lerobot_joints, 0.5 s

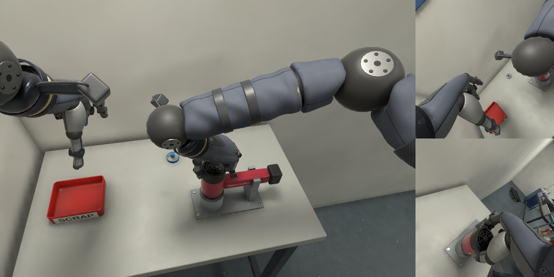R joints 105 2 -115 73 100 -107 160, 542 -65 153, 0 0 -100, -10 -99 0, 53, tips 15 12 125, 24 79 126, 6 81 126, -10 40 66, -22 39 59. L joints 93 39 -67 84 85 -78 7, 619 150 316, 0 0 -100, -78 63 0, 72, tips 15 12 123, 15 -105 124, 6 -43 74, -10 -40 66, -21 -39 60. Torso joints 657. Base. Camera 248 171 658, 55 -40 -73, -56 -83 4
{"right_j1.pos": 105.0, "right_j2.pos": 2.3, "right_j3.pos": -114.6, "right_j4.pos": 73.3, "right_j5.pos": 99.9, "right_j6.pos": -107.4, "right_j7.pos": 160.3, "right_grip.pos": 56, "right_thumb_x.pos": 15.5, "right_thumb_y.pos": 11.9, "right_thumb_z.pos": 124.6, "right_index_x.pos": 23.6, "right_index_y.pos": 79.3, "right_index_z.pos": 125.8, "right_middle_x.pos": 6.5, "right_middle_y.pos": 81.3, "right_middle_z.pos": 125.5, "right_ring_x.pos": -10.2, "right_ring_y.pos": 40.3, "right_ring_z.pos": 65.9, "right_little_x.pos": -21.7, "right_little_y.pos": 39.4, "right_little_z.pos": 59.2, "left_j1.pos": 92.9, "left_j2.pos": 38.6, "left_j3.pos": -66.6, "left_j4.pos": 84.5, "left_j5.pos": 85.2, "left_j6.pos": -78.4, "left_j7.pos": 7.1, "left_grip.pos": 75, "left_thumb_x.pos": 15.1, "left_thumb_y.pos": 12.3, "left_thumb_z.pos": 123.0, "left_index_x.pos": 15.0, "left_index_y.pos": -105.4, "left_index_z.pos": 123.7, "left_middle_x.pos": 5.8, "left_middle_y.pos": -43.3, "left_middle_z.pos": 74.4, "left_ring_x.pos": -9.7, "left_ring_y.pos": -40.4, "left_ring_z.pos": 66.2, "left_little_x.pos": -21.4, "left_little_y.pos": -38.8, "left_little_z.pos": 60.0, "t1.pos": 657.1, "forward.pos": 0.0, "left.pos": 0.0, "turn_left.pos": 0.0}

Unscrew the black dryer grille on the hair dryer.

{"right_j1.pos": 110.0, "right_j2.pos": 9.6, "right_j3.pos": -116.0, "right_j4.pos": 93.7, "right_j5.pos": 83.4, "right_j6.pos": -94.1, "right_j7.pos": 136.8, "right_grip.pos": 36, "right_thumb_x.pos": 19.0, "right_thumb_y.pos": 59.7, "right_thumb_z.pos": 108.6, "right_index_x.pos": 21.4, "right_index_y.pos": 55.0, "right_index_z.pos": 119.6, "right_middle_x.pos": 5.4, "right_middle_y.pos": 58.3, "right_middle_z.pos": 118.5, "right_ring_x.pos": -10.2, "right_ring_y.pos": 40.3, "right_ring_z.pos": 62.9, "right_little_x.pos": -20.7, "right_little_y.pos": 39.4, "right_little_z.pos": 56.2, "left_j1.pos": 93.0, "left_j2.pos": 38.5, "left_j3.pos": -66.6, "left_j4.pos": 84.5, "left_j5.pos": 85.2, "left_j6.pos": -78.4, "left_j7.pos": 7.2, "left_grip.pos": 75, "left_thumb_x.pos": 15.1, "left_thumb_y.pos": 12.0, "left_thumb_z.pos": 123.1, "left_index_x.pos": 14.9, "left_index_y.pos": -105.7, "left_index_z.pos": 124.2, "left_middle_x.pos": 5.8, "left_middle_y.pos": -43.2, "left_middle_z.pos": 74.3, "left_ring_x.pos": -10.3, "left_ring_y.pos": -40.4, "left_ring_z.pos": 65.7, "left_little_x.pos": -20.6, "left_little_y.pos": -38.6, "left_little_z.pos": 60.4, "t1.pos": 656.4, "forward.pos": 0.1, "left.pos": 0.0, "turn_left.pos": 0.0}
